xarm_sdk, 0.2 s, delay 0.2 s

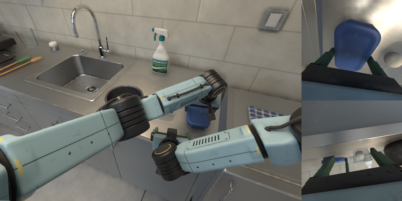R 461 94 33, 83 15 -54, -18 98 0, 110. L 620 17 41, 35 7 -93, -17 98 1, 97. Camera 99 32 516, 69 29 -66, 38 -92 0
right.set_servo_cartesian([461.2, 93.6, 33.2, -179.8, 57.1, -169.2])
right.set_gripper_position(847)
left.set_servo_cartesian([619.7, 17.0, 40.8, 179.6, 20.8, -170.2])
left.set_gripper_position(748)

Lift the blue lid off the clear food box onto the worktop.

right.set_servo_cartesian([454.9, 87.3, 33.2, -179.6, 57.0, -169.2])
left.set_servo_cartesian([619.2, 17.4, 22.3, 179.6, 20.9, -170.2])
left.set_gripper_position(672)
